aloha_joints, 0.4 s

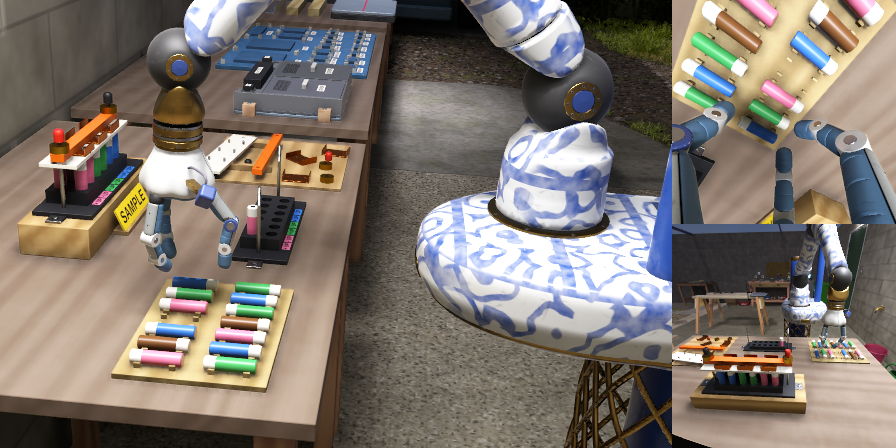R joints -13 38 1 100 -3 41 10, 537 110 79, 4 -1 -100, 99 10 4, 52, tips 0 -61 147, 18 10 147, -18 10 147. Torso joints 591. Base. Camera 269 1100 557, 6 -92 -39, -99 -9 5
[-0.220, 0.663, 0.020, 1.738, -0.045, 0.707, 0.167, 0.37, 0.000, -0.061, 0.147, 0.018, 0.010, 0.147, -0.018, 0.010, 0.147, 0.591, 0.000, 0.000, 0.000]

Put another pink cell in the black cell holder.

[-0.273, 0.737, -0.003, 1.667, -0.020, 0.731, 0.284, 0.37, 0.000, -0.061, 0.148, 0.018, 0.010, 0.147, -0.018, 0.010, 0.147, 0.591, 0.000, 0.000, 0.000]
